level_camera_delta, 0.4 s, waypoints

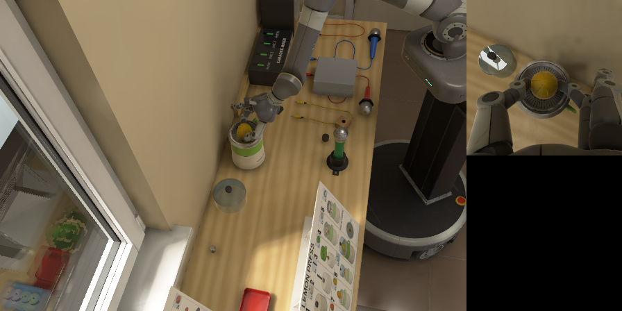R -108 1415 1100, -62 78 -9, -18 -2 98, 46, tips 0 -36 175, 30 105 172, 0 33 177, -30 94 176. Base. Camera 1595, -9 82 57, 99 11 0

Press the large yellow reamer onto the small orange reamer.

R502501500500500498497t500498500i500501499m500500500r500500500 B500500500
